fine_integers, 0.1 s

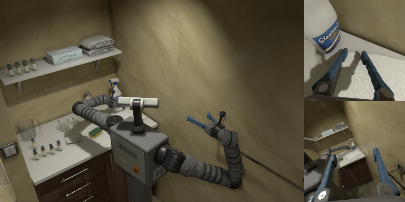R 280 -221 1365, 34 94 -7, 92 -35 -18, 124. L 498 748 949, 76 10 -64, 13 -99 0, 47. Camera -809 -923 2213, 62 61 -50, 69 -72 -2
28033,-22127,136492,-15783,-8977,-12922,12400,49783,74764,94908,-27953,-1833,-13038,4665

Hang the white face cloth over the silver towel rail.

28026,-22131,136495,-15783,-8977,-12923,12400,49946,74873,94611,-27896,-1929,-12963,4365
